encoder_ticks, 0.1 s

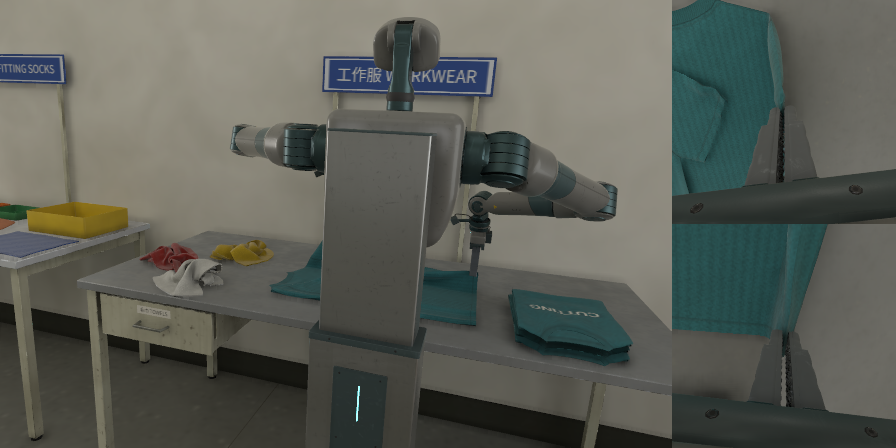R joints 70 43 -90 110 -120 78 -21, 593 -209 881, 20 0 -98, 98 2 20, 5. L joints 89 52 -99 109 81 -78 -31, 599 300 989, 12 1 -99, 99 2 12, 3. Torso joints 793. Base. Camera -1032 -194 1375, 93 29 -22, 30 -95 5
2844,2536,1021,3300,683,2932,1814,5,3065,2645,925,3291,2964,1160,1697,3,793,0,0,2048

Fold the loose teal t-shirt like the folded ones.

2831,2552,1015,3348,631,2931,1854,7,3060,2686,923,3385,2931,1162,1754,0,794,0,0,2048
